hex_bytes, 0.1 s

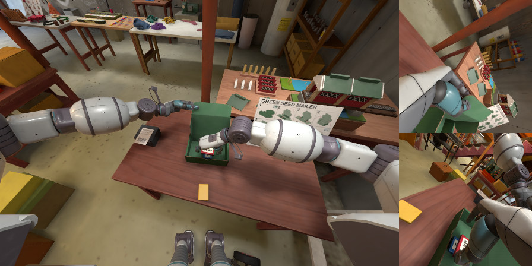R 45 635 339, 1 99 14, -99 -1 12, 58, tips 22 5 153, 22 111 155, 9 54 93. L -19 497 534, 99 3 -12, -7 -58 -81, 0, tips 22 -47 153, 31 -64 154, 6 -63 154. Base. Head 0 54. Camera 745, 0 81 59, 100 0 0

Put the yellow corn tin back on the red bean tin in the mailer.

91D8087F67F7809802847800800800800800800800800800800800800800800800FEB800800800800800800800800800800800800800800
